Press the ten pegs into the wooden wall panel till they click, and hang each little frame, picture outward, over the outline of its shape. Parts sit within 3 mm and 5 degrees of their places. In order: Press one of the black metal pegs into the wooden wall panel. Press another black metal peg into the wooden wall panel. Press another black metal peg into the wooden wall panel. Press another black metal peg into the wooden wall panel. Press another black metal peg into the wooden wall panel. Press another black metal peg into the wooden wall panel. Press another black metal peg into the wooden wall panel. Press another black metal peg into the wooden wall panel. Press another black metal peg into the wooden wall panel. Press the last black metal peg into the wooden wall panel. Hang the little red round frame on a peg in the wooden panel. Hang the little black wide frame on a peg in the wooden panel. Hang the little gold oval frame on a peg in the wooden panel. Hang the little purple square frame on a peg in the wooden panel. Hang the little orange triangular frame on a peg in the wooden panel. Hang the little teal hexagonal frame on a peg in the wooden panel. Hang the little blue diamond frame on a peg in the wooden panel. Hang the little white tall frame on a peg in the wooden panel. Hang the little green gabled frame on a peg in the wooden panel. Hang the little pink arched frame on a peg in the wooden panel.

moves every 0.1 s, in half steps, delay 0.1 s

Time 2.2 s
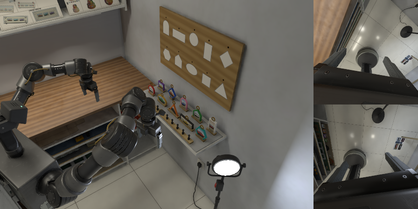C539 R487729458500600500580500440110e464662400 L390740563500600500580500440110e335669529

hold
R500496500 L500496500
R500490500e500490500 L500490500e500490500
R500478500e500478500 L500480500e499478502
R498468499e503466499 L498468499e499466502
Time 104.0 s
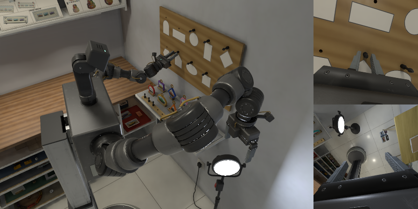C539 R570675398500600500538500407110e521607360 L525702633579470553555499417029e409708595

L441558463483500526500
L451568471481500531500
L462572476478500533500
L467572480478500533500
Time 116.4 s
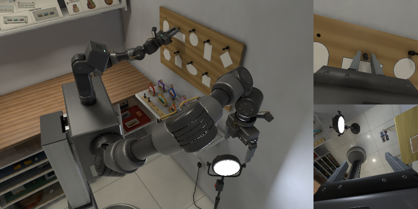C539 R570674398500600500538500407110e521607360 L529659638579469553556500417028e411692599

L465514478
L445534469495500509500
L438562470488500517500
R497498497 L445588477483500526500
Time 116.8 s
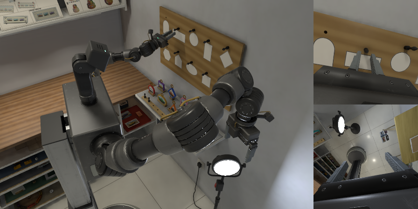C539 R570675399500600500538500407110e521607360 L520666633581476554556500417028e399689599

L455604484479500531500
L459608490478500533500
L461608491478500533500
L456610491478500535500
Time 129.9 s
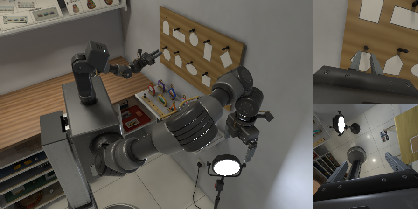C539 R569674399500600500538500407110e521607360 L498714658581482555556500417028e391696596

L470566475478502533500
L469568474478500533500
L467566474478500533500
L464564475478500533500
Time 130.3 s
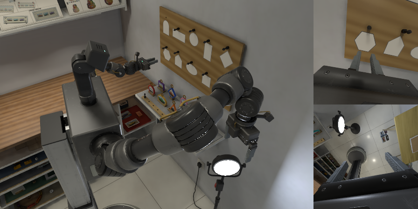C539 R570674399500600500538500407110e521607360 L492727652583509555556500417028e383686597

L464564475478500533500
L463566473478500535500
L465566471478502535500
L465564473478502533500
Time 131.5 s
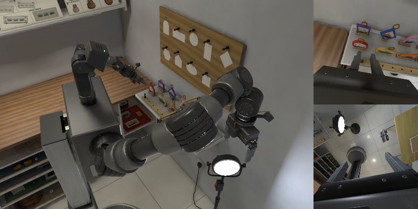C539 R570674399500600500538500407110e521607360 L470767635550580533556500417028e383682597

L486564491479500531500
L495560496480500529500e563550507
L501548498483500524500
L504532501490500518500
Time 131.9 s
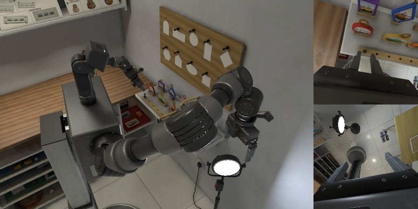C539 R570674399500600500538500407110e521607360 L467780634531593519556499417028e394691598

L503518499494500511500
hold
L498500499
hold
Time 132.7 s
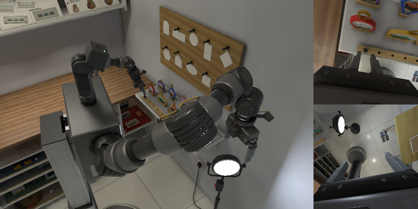C539 R570674399500600500538500407110e521607360 L468783634527595517556499417028e398694598

L513556511
L511544510
L507526504
hold
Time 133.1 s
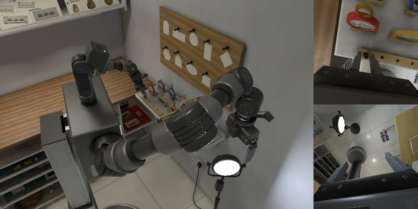C539 R570674399500600500538500407110e521607360 L470794636526595517555500417025e403701597

hold
L498498499499498502475
L498500499
L500500500500500500500
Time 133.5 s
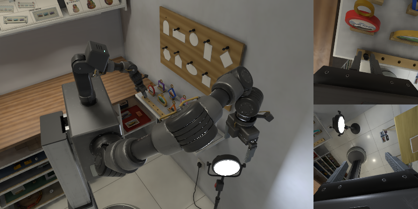C539 R570674398500600500538500407110e521607360 L470793636526595517556500417025e404701597

hold
hold
L500500500
hold
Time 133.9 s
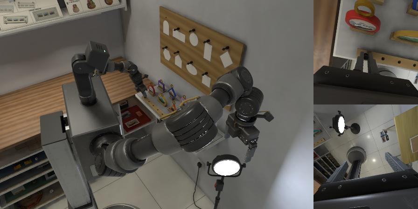C539 R570674399500600500538500407110e521607360 L470794636526595517556500417013e404701597

hold
hold
L500474500
L500444500503500499500
L502412501507500492500
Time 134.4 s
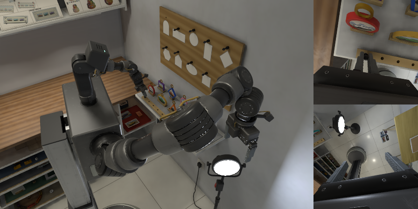C539 R570674399500600500538500407110e521607360 L470789636526595518556501417013e402698598

L504396501510500482500
L507386504515500474500
L510386508519500469500
L516386510522502467500
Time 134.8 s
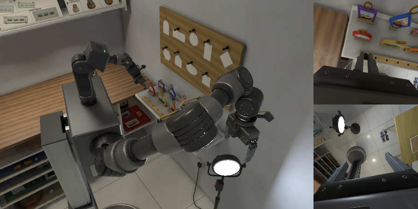C539 R570674399500600500538500407110e521607360 L471766637540587528556500417013e388685598

L518388515522502467500
L522388516522500467500
L521388518520500467500
L525386521522500467500
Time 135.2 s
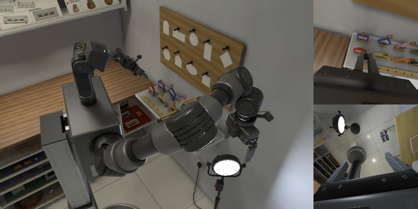C539 R570674399500600500538500407110e521607360 L476744640559570540556500417013e378673596

L526386524522500467500
L528388524522500467500
L528386524522502465500
L528386524522502465500
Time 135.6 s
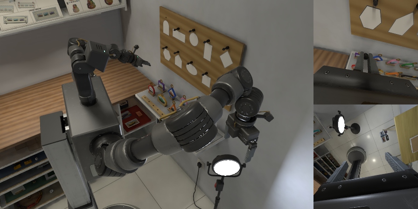C539 R570674399500600500538500407110e521607360 L481720645572548549556500417013e373666593

L528386524522500467500
L528386524522500467500
L526386524522500467500
L526384524522500465500
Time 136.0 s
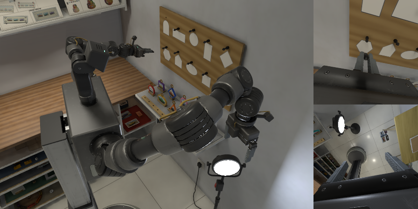C539 R570674399500600500538500407110e521607360 L487697650581523554556500417013e372665593

L526386524522500465500
L525386521522500467500
L525386521522500467500
L525384521522500467500
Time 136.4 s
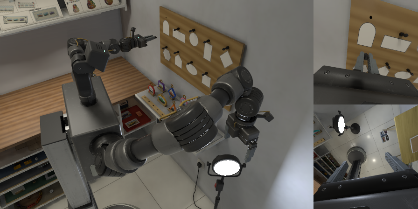C539 R570674399500600500538500407110e521607360 L492674655583495556556500417013e375668594

L526388524522500467500
L536404529519500470500
L547424535514498477500
L548456533508498488500e571544516
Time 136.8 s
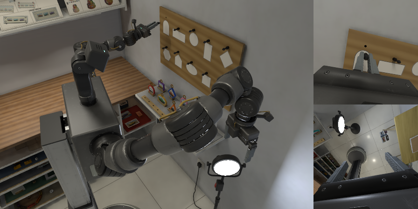C539 R570674398500600500538500407110e521607360 L499654661580472554556500417013e386678598

L540484526504500495500e556524511
L523498514
hold
hold
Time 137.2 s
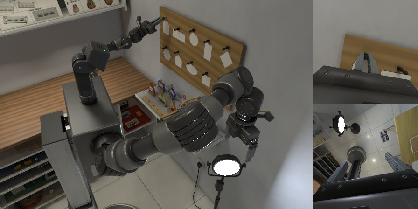C539 R570675399500600500538500407110e521607360 L505652665579469553556500417013e394681599

hold
hold
hold
hold
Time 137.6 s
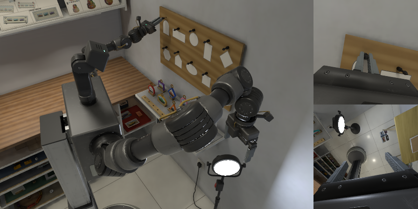C539 R570674399500600500538500407110e521607360 L504652665579469553556500417013e393681599

hold
hold
hold
hold
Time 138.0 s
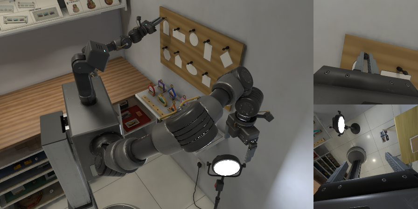C539 R570674399500600500538500407110e521607360 L504652665579469553556500417013e393681599

hold
hold
L498498499
L498498499
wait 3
L503500503500496500500
L507498504500492500500
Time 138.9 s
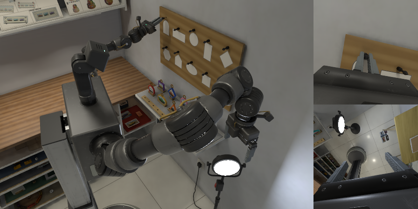C539 R570674399500600500538500407110e521607360 L504652665579469553556500417013e394681599

L511498506
L511500506
L511502506
L508500507
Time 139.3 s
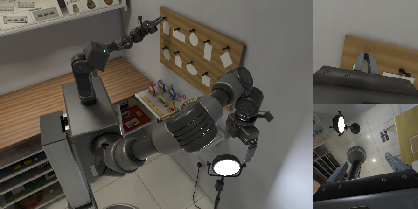C539 R570674399500600500538500407110e521607360 L506652666577469556559500419013e397683600

L508500507
L511500506
L512500508
L514502509
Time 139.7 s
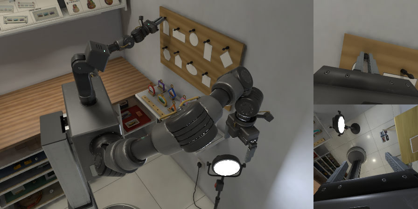C539 R569674398500600500538500407110e521607360 L508652667577469556559500419013e399684600

L514504509
L516506510
L520508511
L523508512
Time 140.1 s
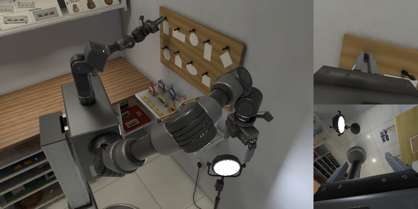C539 R569674398500600500538500407110e521607360 L508651668577468556559500419013e401685600

L526510515
L528512516
L530512517
L511506506499500502500
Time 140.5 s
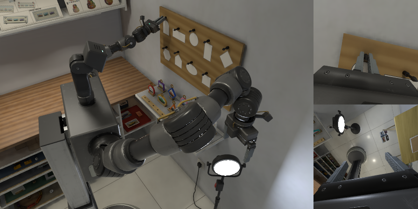C539 R569674398500600500538500407110e521607360 L509651668577468556559500419013e403685600

hold
L511506506
hold
hold
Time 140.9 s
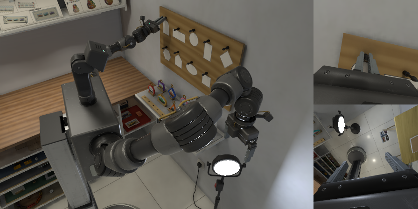C539 R569674398500600500538500407110e521607360 L509651668577468556559500419013e402685600

R507502504 L511506506
L509506505
L504504501
L498500499
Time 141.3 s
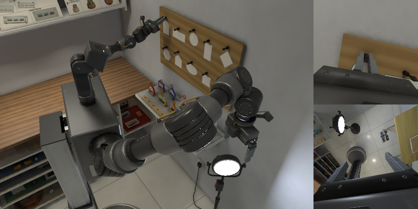C539 R569674398500600500538500407110e521607360 L509652668577468556559500419013e402685600

L496500499
hold
R498500499
hold
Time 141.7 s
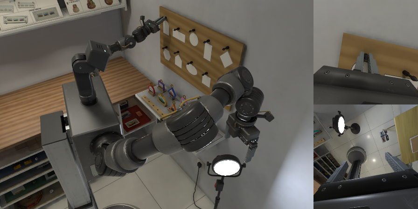C539 R570674399500600500538500407110e521607360 L509652668577469556559500419013e401684600

hold
L496500499500500500515
hold
hold
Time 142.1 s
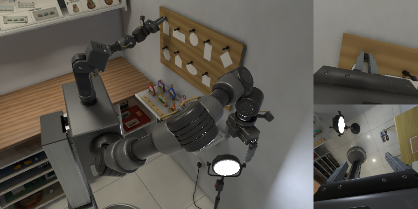C539 R570675399500600500538500407110e521607360 L509652668577469556559500419028e400684600

hold
L487500489500500500525
R501500498 L463504473
L443520457497500503500
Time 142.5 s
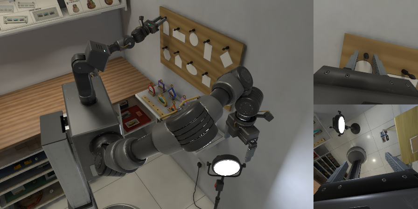C539 R570675399500600500538500407110e521607360 L506652666577469556559500419053e395683599

L430546451496500507500
L436574457492500510500
L453602471490502516500
R502500501 L472618484488502517500
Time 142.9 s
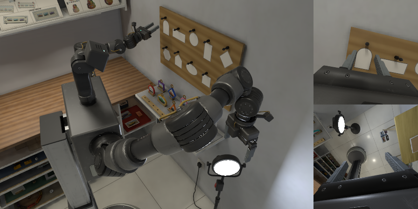C539 R569674398500600500538500407110e521607360 L493666657579477557559500419053e380674596

L479626487487502519500
L475622485487502519500
R500500500 L469620485487500519500
L470620483487500519500
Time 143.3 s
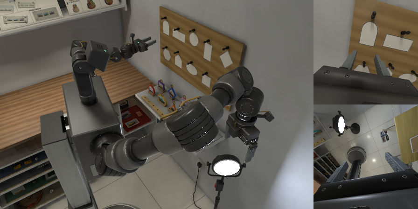C539 R570674399500600500538500407110e521607360 L487694654581495558558500418053e376671595

L472620484487500519500
L474620485487502519500
L474622485487502519500
L474620483487502519500
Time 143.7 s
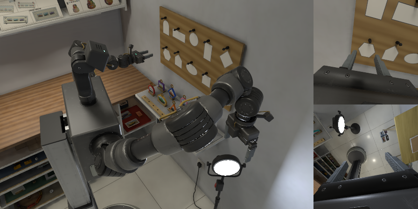C539 R570674399500600500538500407110e521607360 L482715651582509557557500418053e377673595

L472622482487500519500
L472620484487500519500
L474620485487500519500
L479622487488502517500
